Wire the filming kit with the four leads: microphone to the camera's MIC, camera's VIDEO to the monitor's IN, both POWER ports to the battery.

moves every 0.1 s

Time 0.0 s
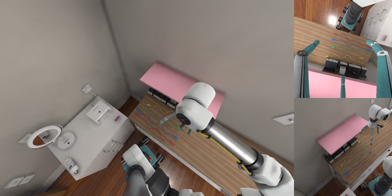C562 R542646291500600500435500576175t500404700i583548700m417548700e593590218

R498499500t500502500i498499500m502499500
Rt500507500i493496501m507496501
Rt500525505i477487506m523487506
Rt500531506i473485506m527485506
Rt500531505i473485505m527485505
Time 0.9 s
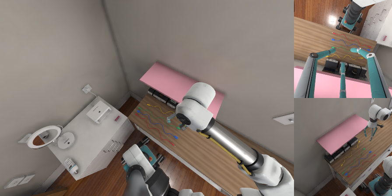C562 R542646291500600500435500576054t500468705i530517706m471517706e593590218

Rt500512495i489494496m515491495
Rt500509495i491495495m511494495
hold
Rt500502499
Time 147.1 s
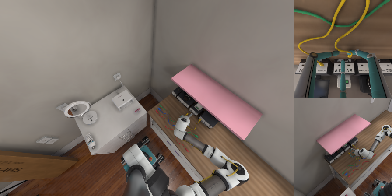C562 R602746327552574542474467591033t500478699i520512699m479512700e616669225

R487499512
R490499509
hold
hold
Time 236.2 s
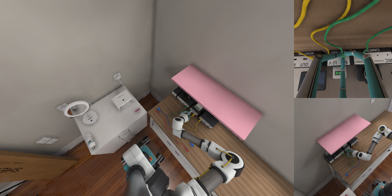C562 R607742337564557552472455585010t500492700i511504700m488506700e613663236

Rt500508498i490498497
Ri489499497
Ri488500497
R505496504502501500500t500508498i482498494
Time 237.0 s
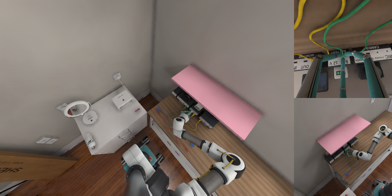C562 R607741337563557553476449583009t500493700i511506700m488506700e614664235

hold
hold
R508496507503501500500
R509496508504501501500
hold
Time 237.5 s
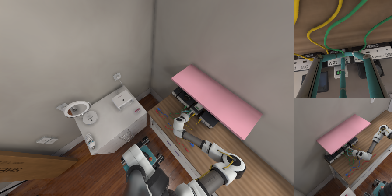C562 R607741338562557554477447582009t500494700i510506700m488506700e614664234

hold
hold
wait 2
R504497502499500497500
R501497500498498495500
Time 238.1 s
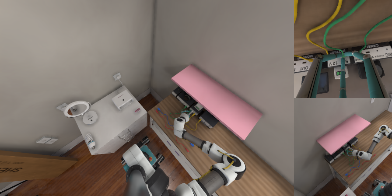C562 R607741338562557554477447582009t500494700i510506700m488506700e614664233

R498498498496496494500
R496499497496496494500e500492502
R496498497497497496500e499493503
Rt500506498i484493494e500496501
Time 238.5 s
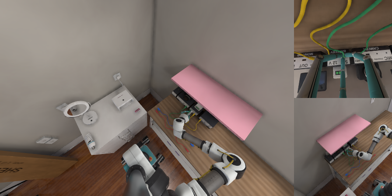C562 R606741337563556554471452583008t500495700i508509700m488506700e613663234

R497497499499499499500t500507498i484493494
Rt500508497i488493495
Ri488493495
Rt500508497
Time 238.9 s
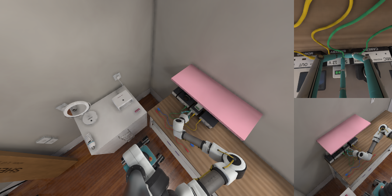C562 R606741336562556554470453583007t500495700i505510699m488506700e614662234

Rt500492500i509492500m491506500
Ri511491500
Rt500492499i512492500
Rt500497500i505497501
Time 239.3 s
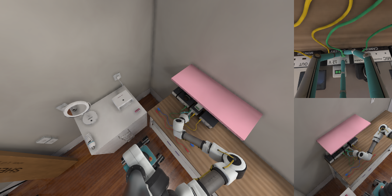C562 R606741336562556555470453583022t500487700i515501699m480512700e614662234

Rt500501500i497503500
Rt500503500i494504500
Ri494504500
Rt500501500
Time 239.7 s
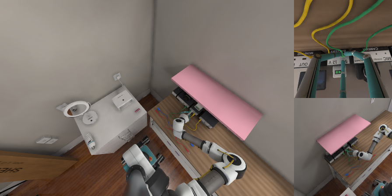C562 R606741336562556554470453583019t500489699i510505700m479512700e614662234

Ri498501500
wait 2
R495489494500503500500
R492480487500507501500
R489476479499514502500
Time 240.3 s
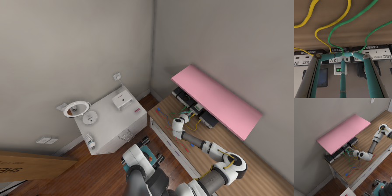C562 R605738334564556552474453584018t500489699i510506700m479512700e614661234

R488480473498519503500e496497509
R488487469498522503500e494502513
R489492468498523503500e493506513
R491495467498524503500e493508512
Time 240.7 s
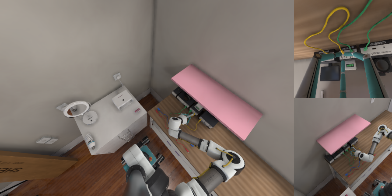C562 R602734323572560535496454589018t500489699i510506700m479512700e612661237

R492496467497524504500e493503513
R493497467497524504500e493497513
R494497468497524503500e494489513
R495498468498524503500e494486512
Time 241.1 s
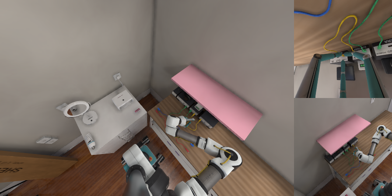C562 R601734311576564513521456588018t500489699i510506700m479512700e610661241

R495498468498524503500e494484511
R496499467498524504500e496483507
R496499467497524504500e497483505
R497499466497524504500e498482503
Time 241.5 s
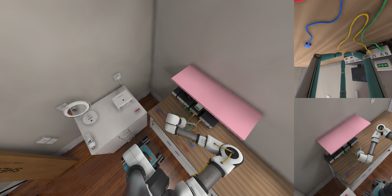C562 R600734299574567492545460580018t500489699i510506700m479512700e609656244

R497499466497524504500e498481502
R497500466498525504500e499480500
R497501466498525504500e500479498
R498502466498524504500e501479495
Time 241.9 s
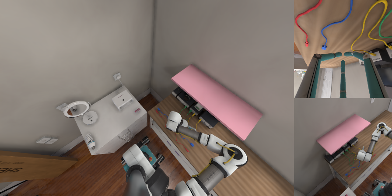C562 R599734286566569471567464565018t500489699i510506700m479512700e608649245

R498502466498524504500e501478494
R498503466498524504500e500475494
R498505466498524504500e498474496
R498506469498521504500e496474498
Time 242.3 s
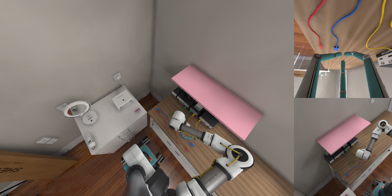C562 R598736274553571454583468546018t500489699i510506700m479512700e608641243

R498506474498518503500e497477497
R498505480498514502500e498486498
R499504485499511502500
R499503491
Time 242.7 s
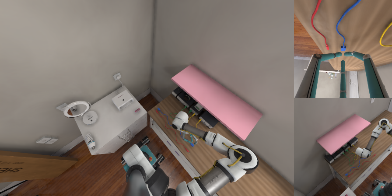C562 R597738267543572445590471533018t500489699i510506700m479512700e607636243

hold
hold
hold
hold
R499504501500502500500
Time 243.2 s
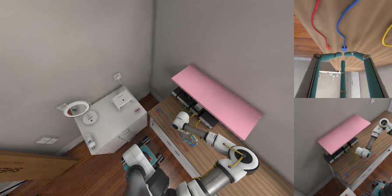C562 R597739266542572444591472531018t500489699i510506700m479512700e608636242

R499509503500503499500
R499514504500503499500
R499517504500503499500
R499516502
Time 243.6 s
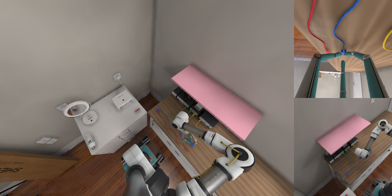C562 R597743267540572443591471529018t500489699i510506700m479512700e607639244

R500514500
R502509497
R504505495500500500500
R503504495
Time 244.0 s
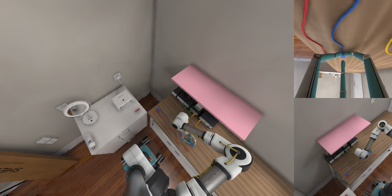C562 R598747266540571443592471528018t500489699i510506700m479512700e608642244

R501504496
hold
R499501500
Ri501499500
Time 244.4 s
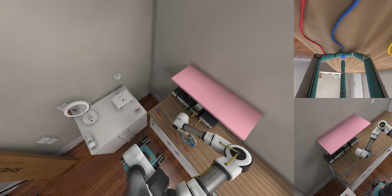C562 R599748266540571442592471528018t500489699i509506699m479512700e608642243

Ri502498501
Rt500499501i503498501
Ri504498501
Rt500508498i493492496
hold
Ri493493497
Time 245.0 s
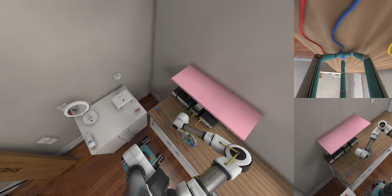C562 R599748266540571442592471528015t500492699i507505699m479512700e608642243

Rt500504499i495494498
hold
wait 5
R499496500
R500492500
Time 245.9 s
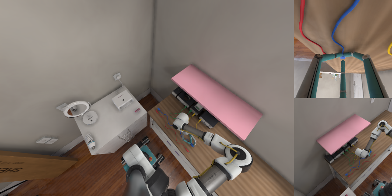C562 R599748266540571442592471528015t500491699i507504699m479512700e608642243

R502482502500496500500
R505475505500490500500
R508474508500484500500
R511479510500479500500
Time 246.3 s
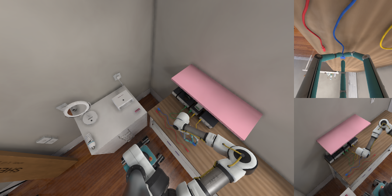C562 R601741268546572448588472538015t500491699i507504699m479512700e608638242

R512486510500477500500
R513491511500476499500e500489495
R513494510500476499500e501489493
R513495511500475499500
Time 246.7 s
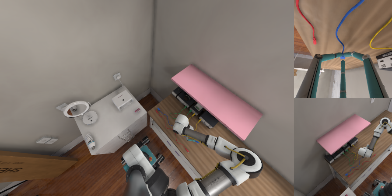C562 R606738272558572461575471560015t500491699i507504699m479512700e608634240

R513496510500475500500
R513497509500475500500
R512498509500475500500
R512498509500475500500
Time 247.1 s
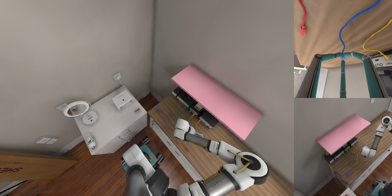C562 R612738277567572479556471578015t500491699i507504699m479512700e610631235

R512499509500475500500e511502476
R513499509500475500500e515509469
R513500508500475500500e519516461
R514499509500475500500e519519457
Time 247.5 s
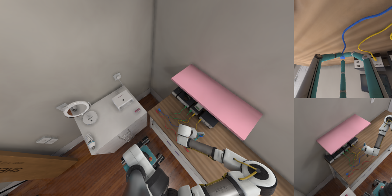C562 R616738281569572498532472590015t500491699i507504699m479512700e614632227

R514500509500475500500e519523453
R515501509500475499500e517523451
R516502509501475499500e514524450
R517502510501475499500e512523447
